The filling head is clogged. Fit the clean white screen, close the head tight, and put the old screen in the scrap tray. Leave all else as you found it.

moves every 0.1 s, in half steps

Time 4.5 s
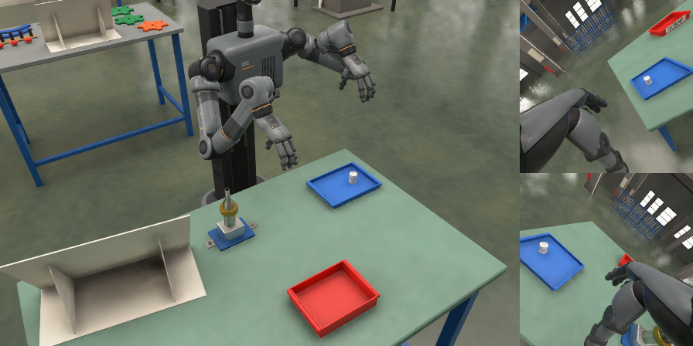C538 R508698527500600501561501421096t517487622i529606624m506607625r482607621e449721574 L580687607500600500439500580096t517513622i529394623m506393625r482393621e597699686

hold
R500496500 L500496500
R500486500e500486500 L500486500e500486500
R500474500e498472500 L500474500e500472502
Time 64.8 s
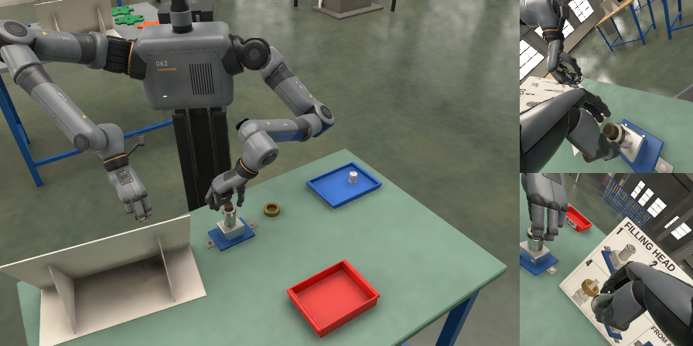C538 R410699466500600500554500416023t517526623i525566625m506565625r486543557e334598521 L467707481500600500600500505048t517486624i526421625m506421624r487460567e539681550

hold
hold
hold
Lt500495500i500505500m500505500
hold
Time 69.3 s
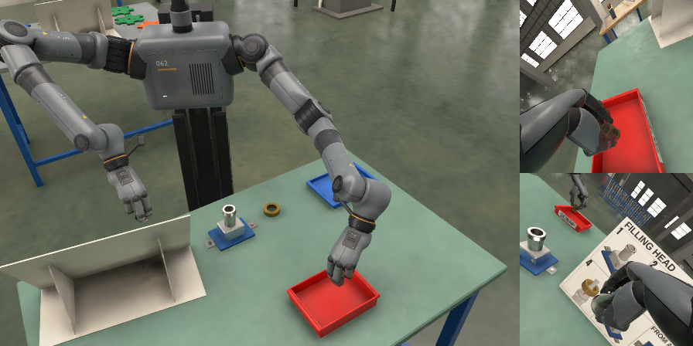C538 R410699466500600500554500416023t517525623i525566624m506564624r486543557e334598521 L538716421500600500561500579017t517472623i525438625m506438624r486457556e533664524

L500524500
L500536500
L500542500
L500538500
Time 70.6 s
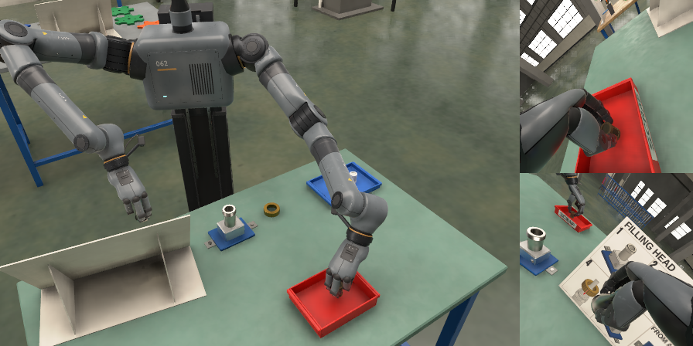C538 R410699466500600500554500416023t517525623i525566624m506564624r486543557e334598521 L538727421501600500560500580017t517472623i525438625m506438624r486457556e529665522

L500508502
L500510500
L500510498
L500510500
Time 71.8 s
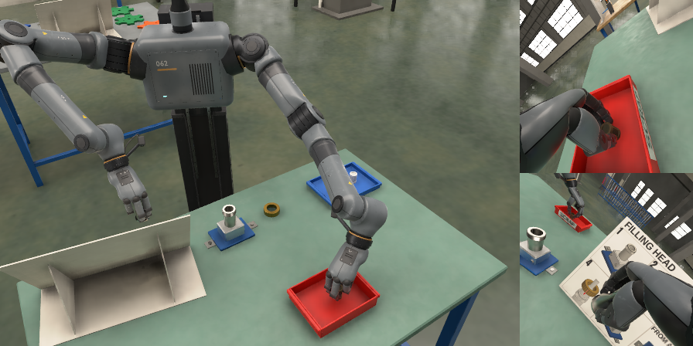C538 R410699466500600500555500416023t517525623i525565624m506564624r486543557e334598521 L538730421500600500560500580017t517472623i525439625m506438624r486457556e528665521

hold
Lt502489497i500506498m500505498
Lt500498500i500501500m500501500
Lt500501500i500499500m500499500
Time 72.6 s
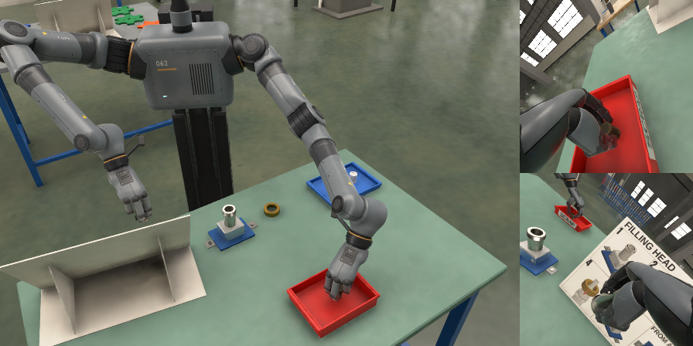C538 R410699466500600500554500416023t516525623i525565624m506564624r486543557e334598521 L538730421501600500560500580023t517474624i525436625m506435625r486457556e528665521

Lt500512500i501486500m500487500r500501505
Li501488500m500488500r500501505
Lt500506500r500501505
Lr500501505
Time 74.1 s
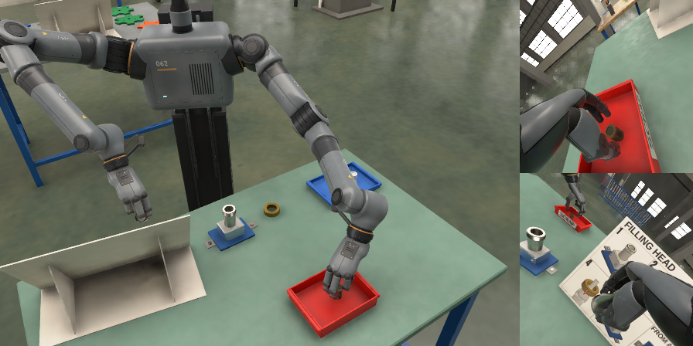C538 R410699466500600500554500416023t516525623i525565624m506564624r486543557e334598521 L538724423501600500560500580049t516486624i526421625m506421625r487460567e531666524

L516454558
L523472582
L527490595
L529498601
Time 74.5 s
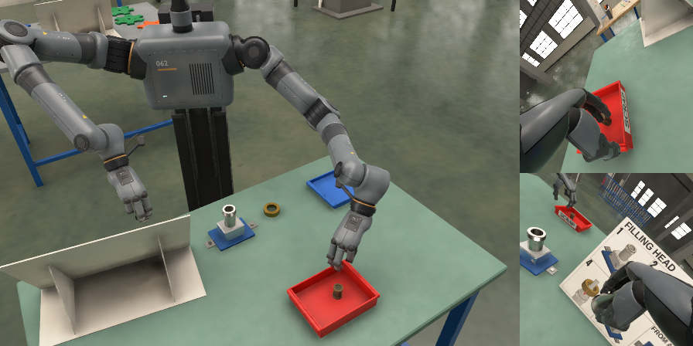C538 R410699466500600500555500416023t516525623i525565624m506564624r486543557e334598521 L544719441500600499560500580049t517486624i526421625m506421625r487460567e542673543

L531498599
L533498599
L535498598502502500500
L539500598
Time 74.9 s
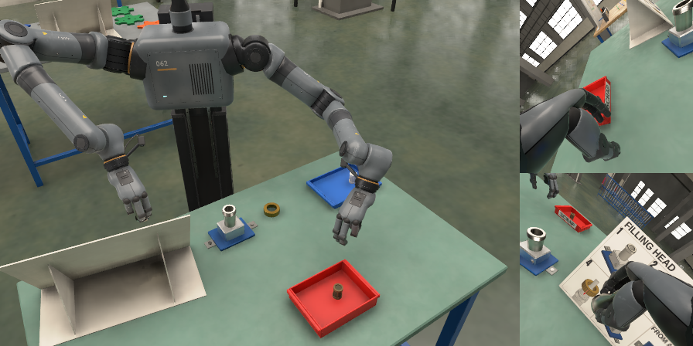C538 R410699466500600500555500416023t516525623i525565624m506564624r486543557e334598521 L551718462501600500560500580049t517486624i526421625m506421625r487460567e550674564

L541500598
L541500598
L543498595
L541498596
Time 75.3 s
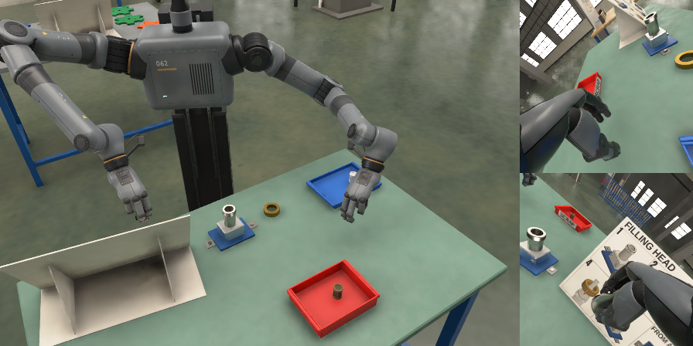C538 R410699466500600500555500416023t516525623i525565624m506564624r486543557e334598521 L560718483501600500560500580049t517486624i526421625m506421625r487460567e552673583

L537500598
L531500601
L527500601
L523500602
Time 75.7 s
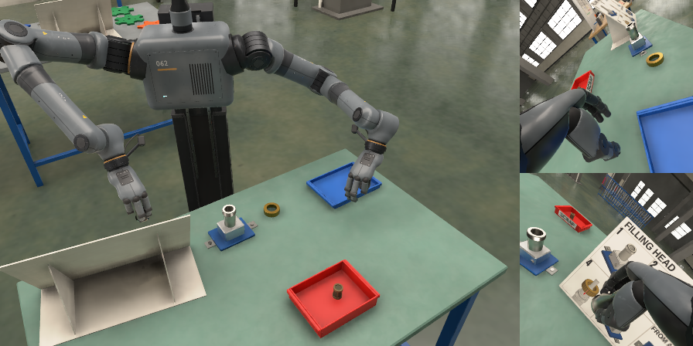C538 R410699466500600500554500416023t516525623i525565624m506564624r486543557e334598521 L567717505501600500560500580049t517486624i526421625m506421625r487460567e549671601

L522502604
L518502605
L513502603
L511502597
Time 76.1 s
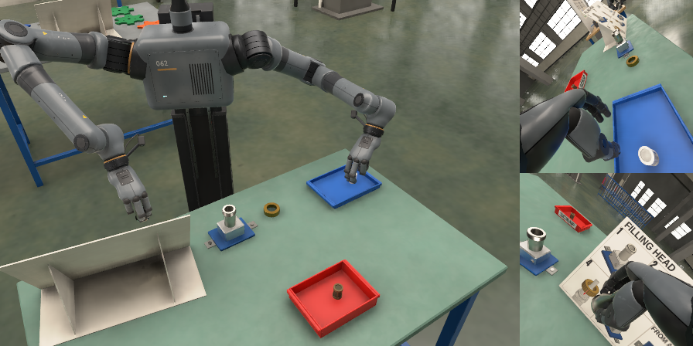C538 R410699466500600500555500416023t516525623i525565624m506564624r486543557e334598521 L570717527501600500560500580049t517486624i526421625m506421625r487460567e542669618

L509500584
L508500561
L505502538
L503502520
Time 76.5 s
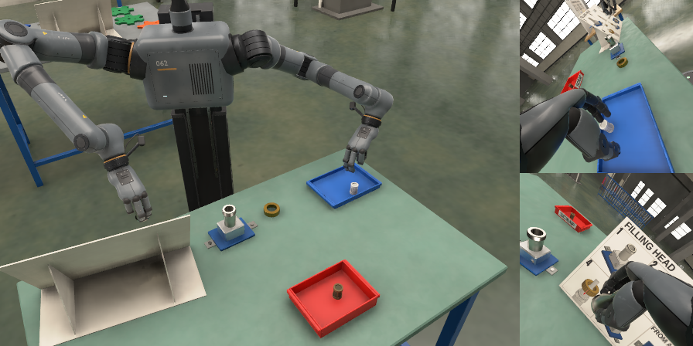C538 R410699466500600500555500416023t516525623i525565624m506564624r486543557e334598521 L571717539501600500560500580049t517486624i526421625m506421625r487460567e536668626

hold
L500500502
L500500502
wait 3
L504500483500506502500e518494486
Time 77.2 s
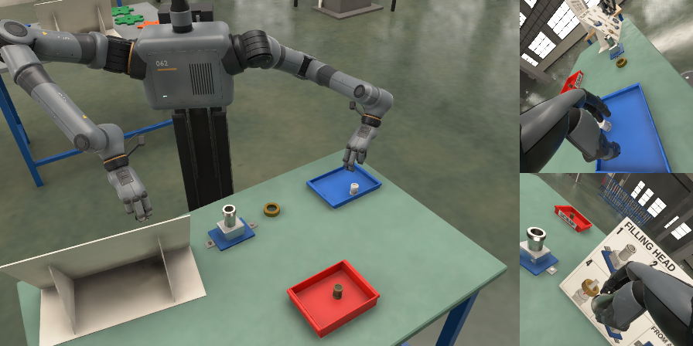C538 R410699466500600500555500416023t516525623i525565624m506564624r486543557e334598521 L571718539500600500560500580049t517486624i526421625m506421625r487460567e535668626

L506500465500510502500
L501500443500516500500
L495500434500520500500
L491498445500516500500
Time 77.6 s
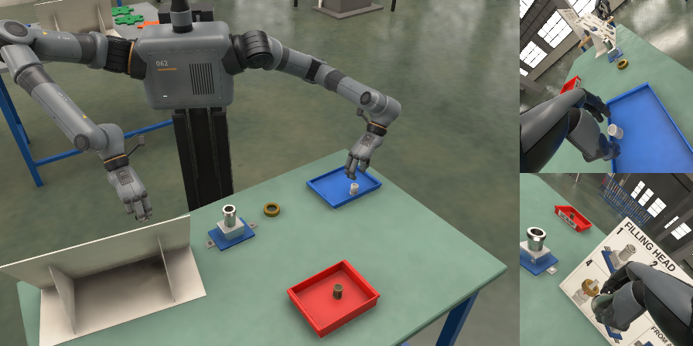C538 R410699466500600500554500416023t516525623i525565624m506564624r486543557e334598521 L571718527499600500570500571049t517486624i526421625m506421625r487460567e543668617

L487498463500512498500
L490498483
L495498493500504500500
hold
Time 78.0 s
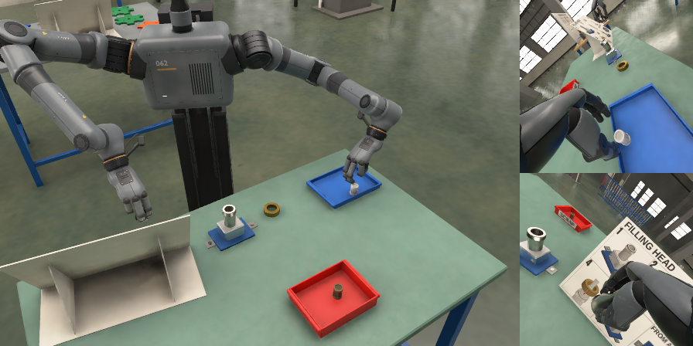C538 R410699466500600500554500416023t516525623i525565624m506564624r486543557e334598521 L569717523500600500574500568049t517486624i526421625m506421625r487460567e546668613

hold
hold
L498500500
hold
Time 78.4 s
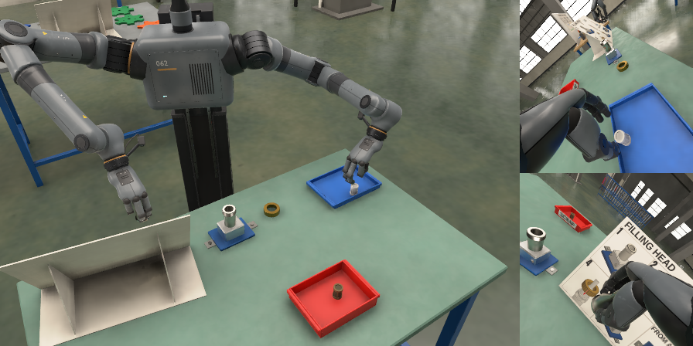C538 R410699466500600500554500416023t516525623i525565624m506564624r486543557e334598521 L569717523500600500573500568049t517486624i526421625m506421625r487460567e546668613

hold
hold
L500512502
L500526502
L500538502
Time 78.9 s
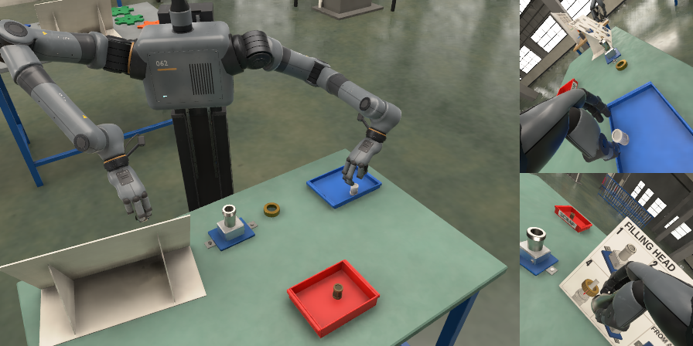C538 R410699466500600500555500416023t516525623i525565624m506564624r486543557e334598521 L569719523500600501574500568049t517486624i526421625m506421625r487460567e545668613

L500544502
L500540500
L500530500
L500516500
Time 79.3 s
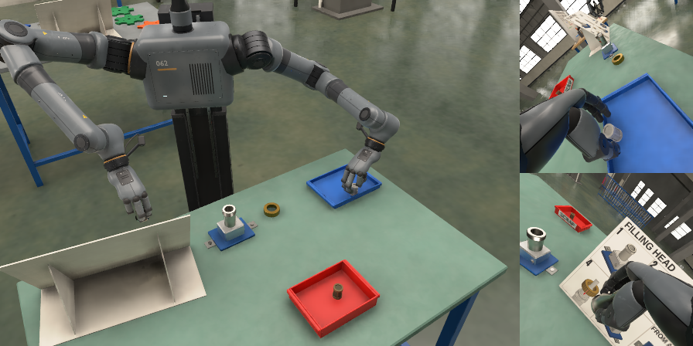C538 R410699466500600500555500416023t516525623i525565624m506564624r486543557e334598521 L569729523500600500574500568049t517486624i526421625m506421625r487460567e544671611

hold
hold
hold
Lt500495500i499506500m500505500
hold
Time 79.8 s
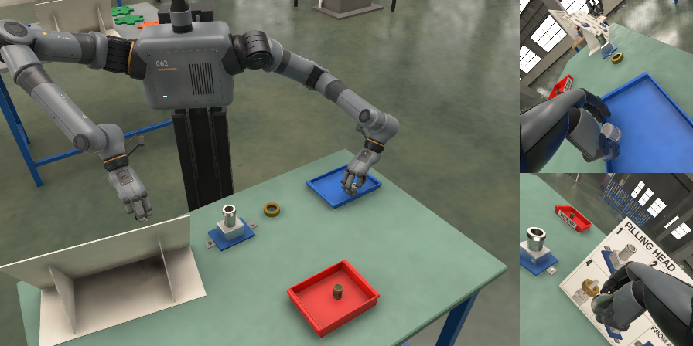C538 R410699466500600500554500416023t516525623i525565624m506564624r486543557e334598521 L569729523500600500573500568047t517485624i526422625m506422625r487460567e544671611

Lt500495500i499506500m500505500
Lt500495500i499507500m500505500
Lt500496500i499507500m500505500
Lt500495500i499507499m500505500
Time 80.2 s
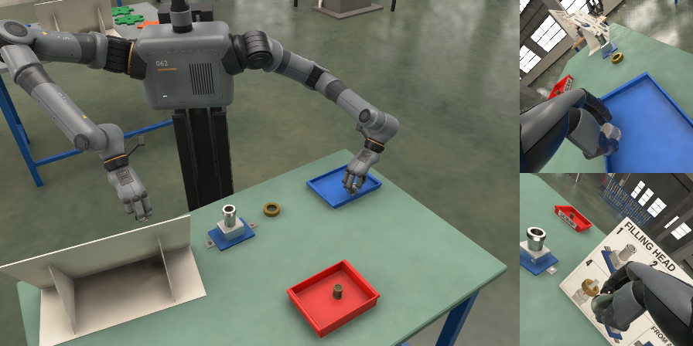C538 R410699466500600500554500416023t516525623i525565624m506564624r486543557e334598521 L569729523500600500573500568034t517480624i526430625m506428625r487460567e544671611

Lt500495500i499507499m500505500
Rt502517496m500490496 Lt500495500i499506500m500505500
Lt500495500m500505500
Lt500495500i500505500m500505500
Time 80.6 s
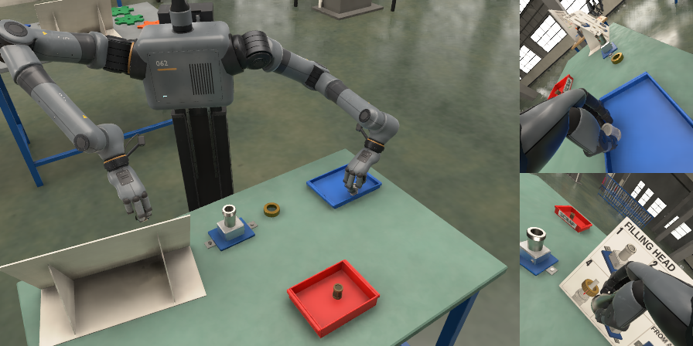C538 R410699466500600500554500416023t517525623i525565624m506564624r486543557e334598521 L569729523500600500573500568021t516474624i525438625m506435625r487460567e544671611

Lt500500499i500500499m500505500
Lt501497499i500503499m500501500
Lt501489497i500505498m500502498r500500499
Lt502482496i499508498m500505497r500500497
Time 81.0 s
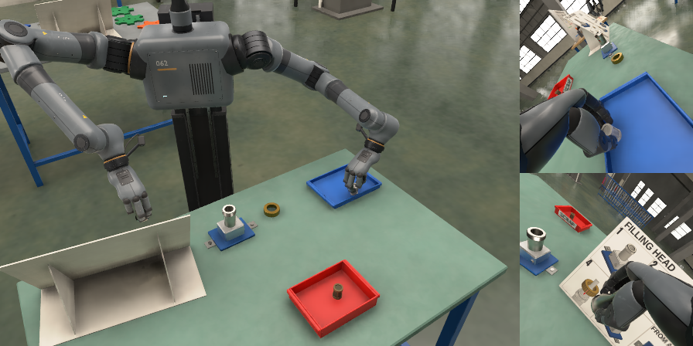C538 R410699466500600500554500416023t517525623i525565624m506564624r486543557e334598521 L569729523500600500573500568020t517474624i525439625m506437625r487460567e544671611

L500490500t501484497
L498472500i499508498r500500497
L492456485500502500500t502487497m500506498r500500497
L483446460498504500500r500500497
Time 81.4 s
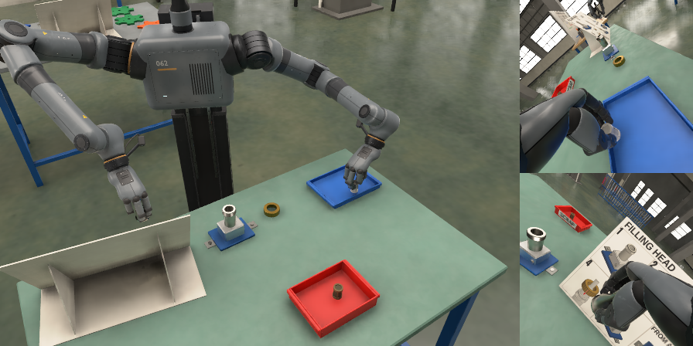C538 R410699466500600500555500416023t517525623i525565624m506564624r486543557e334598521 L568724522500600500574500567017t516472624i525439625m506437624r487460562e545670612

L473450435500508500500r500500497
L463464416500510500500
L454472409500512500500r500499497
L448474410500512500500e527492432
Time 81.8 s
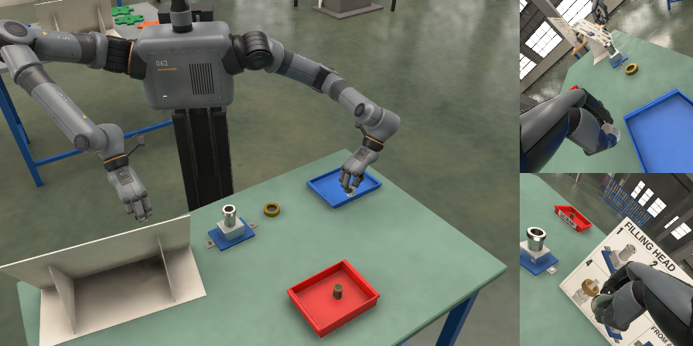C538 R410699466500600500554500416023t517525623i525565624m506564624r486543557e334598521 L562716508500600500578500563017t516472624i525439625m506437624r487460560e551669600

L441474417498512500500t502485495i499509497m500507497r500499498
L433474422498512500500t502483495i499510497r500499499
L426476427498512500500t502481494i499511496m500508496r500499499
L421478434500510500500r500499499
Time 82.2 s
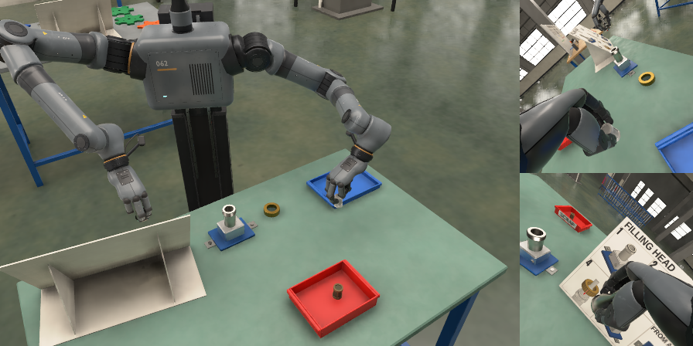C538 R410699466500600500554500416023t517525624i525565624m506564624r486543557e334598521 L546710488500600500584500554017t516472624i525439625m506437624r487458557e555668585

L416480440500510500500m500508497
L410482447498512500500
L406482456498512502500
L401484465498512502500
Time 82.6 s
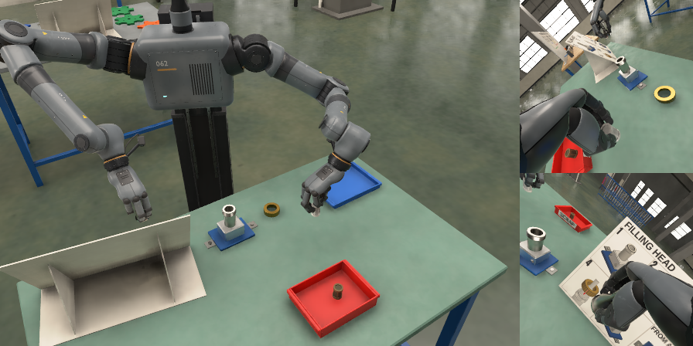C538 R410699466500600500554500416023t517525623i525565624m506564624r486543557e334598521 L527706476500600501589499546017t516471623i525440625m506437624r486457556e554669571

L399486469498512500500
L398486475498510500500
L397486481498512502500
L395488485500512502500t504484495i499509497m500507497
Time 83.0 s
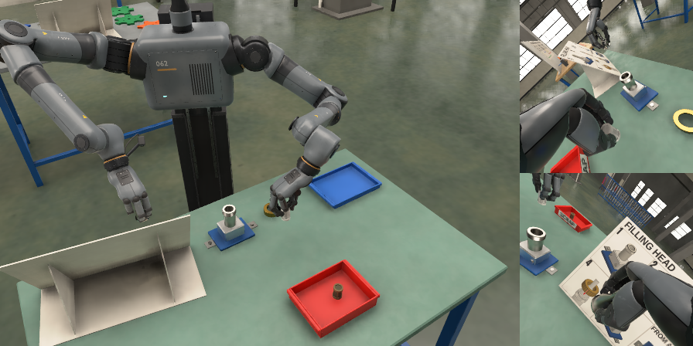C538 R410699466500600500554500416023t517525623i525565624m506564624r486543557e334598521 L508703471501600500592500540017t516471623i525440625m506437624r486457556e551672560

L394488494500512500500t503486497i499508498m500506498
L393488500498514500500t503487497
L396490507498514502500t502486496i499509497
L403492513500514502500
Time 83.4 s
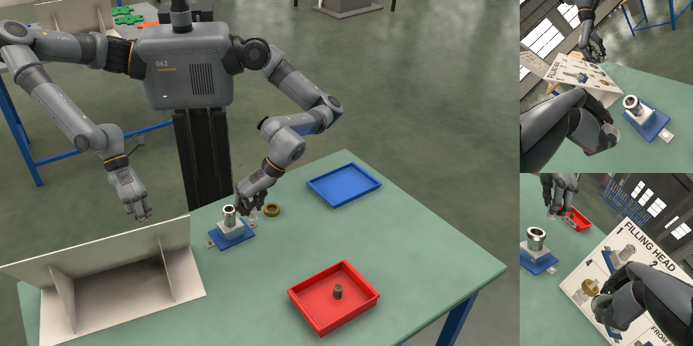C538 R410699466500600500554500416023t517525624i525565624m506564624r486543557e334598521 L484701469500600500595500530017t516472624i525439625m506437624r486457556e545674550

L421496514500510500500
L445496511500508500500i499508497
L467496508t503484496
L484498504
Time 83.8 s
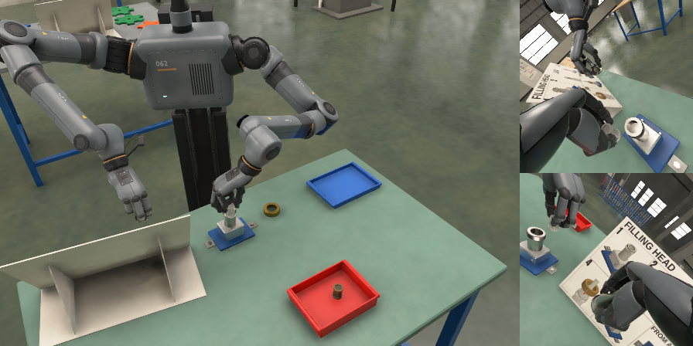C538 R410699466500600500554500416023t517525624i525565624m506564624r486543557e334598521 L468699472501600500597499523017t516472624i525440625m506437624r486457556e541676545

L494500503
hold
hold
hold
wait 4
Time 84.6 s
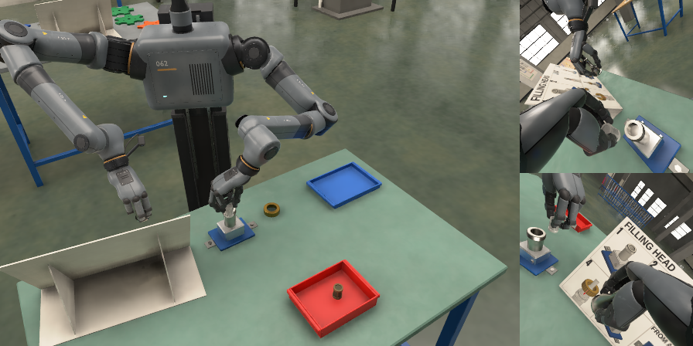C538 R410699466500600500554500416023t517525624i525565624m506564624r486543557e334598521 L468699472500600500597500523017t517472624i525439625m506437624r486457556e541676545

L498500514490502499500
L496502531481502496500
L495504541477500493500
L494506545477500493500t502484496i499510497m500507497
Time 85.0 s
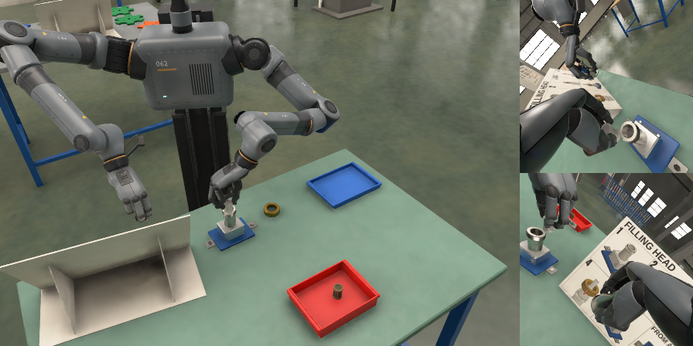C538 R410699466500600500554500416023t517525624i525565624m506564624r486543557e334598521 L467700477503599489597500522017t517472624i525439625m506437624r486457556e544677551

L495508537481502496500t502482495m500508497
L497508525486502498500i499511496
hold
L500502502t502487497i499508498m500506498
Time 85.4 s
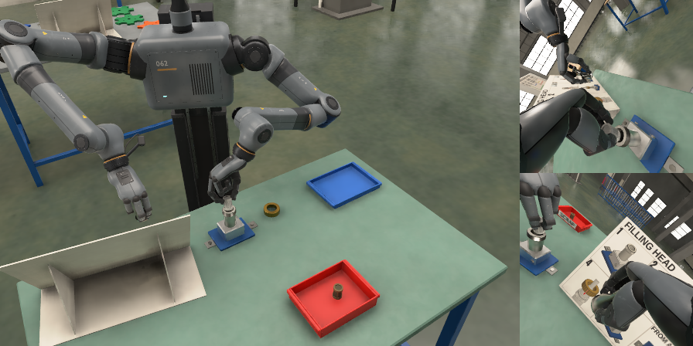C538 R410699466500600500555500416023t517525624i525565624m506564624r486543557e334598521 L466701483505597478598500522017t516472624i525440625m506437624r486457556e546678559

L500500500
hold
L500500502i499508497
L500504502
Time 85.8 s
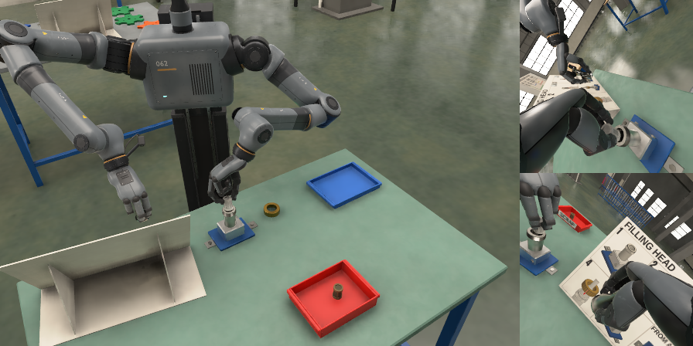C538 R410699466500600500554500416023t517525624i525565624m506564624r486543557e334598521 L466701483505597478598500522017t516472624i525440625m506437624r486457556e546678559

L500510500
L500512500
L500512500
L500500500t502485496
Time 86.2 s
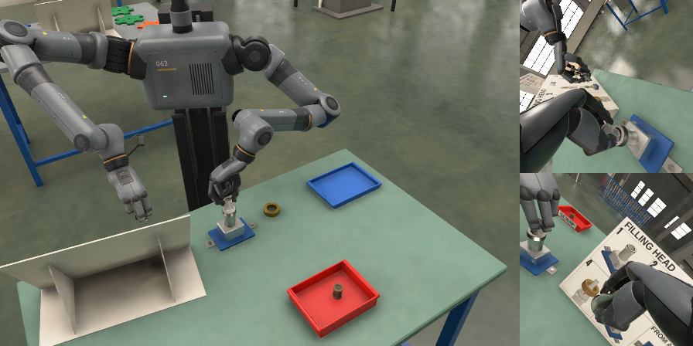C538 R410699466500600500554500416023t517525624i525565624m506564624r486543557e334598521 L466703483505597478598500522017t516472624i525440625m506438624r486457556e546678560

Lt502484496
Lt502484495
hold
hold
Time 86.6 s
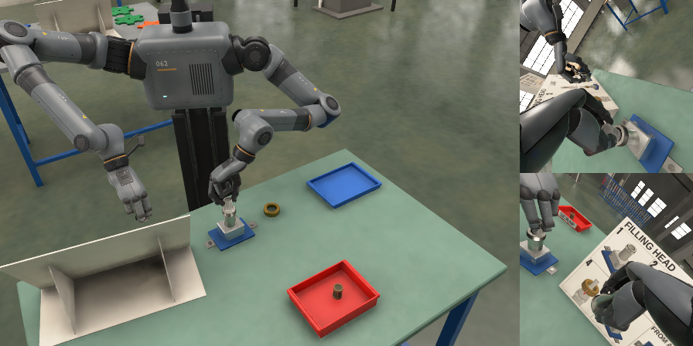C538 R410699466500600500555500416023t517525624i525565624m506564624r486543557e334598521 L466703483505597478598500522017t517472624i525440625m506437624r486457556e546678559

hold
Lt501486497
L499500504
L497500508
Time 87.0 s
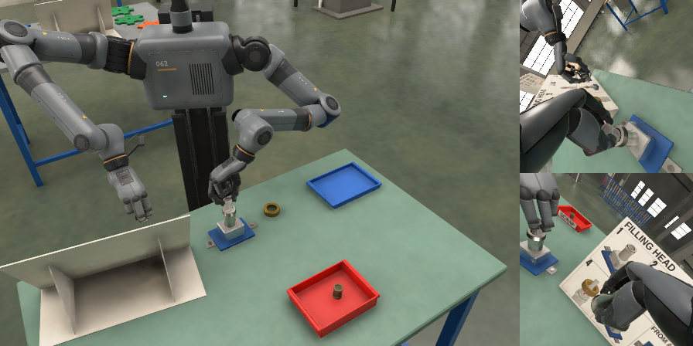C538 R410699466500600500554500416023t517525624i525565624m506564624r486543557e334598521 L466703483505597478598500522017t516472624i525440625m506437624r486457556e546678560

L499500506502498500500
L500502500506500501500
L501504494514500502500
L503506490523500505500
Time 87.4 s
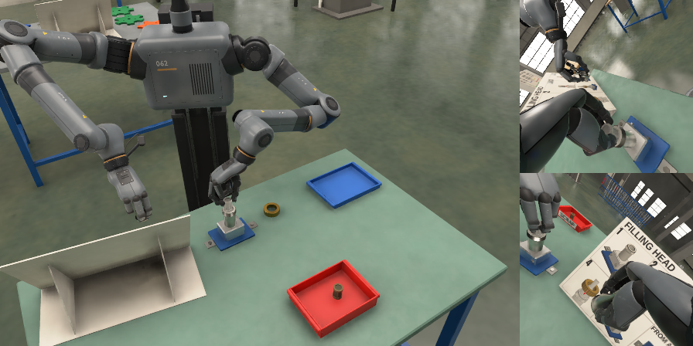C538 R410699466500600500554500416023t517525624i525565624m506564624r486543557e334598521 L466703483504599484598500522017t516472624i525440625m506437624r486457556e546678558

L502506488525500507500
L502504488523500507500
L501506492515500504500
L500510498
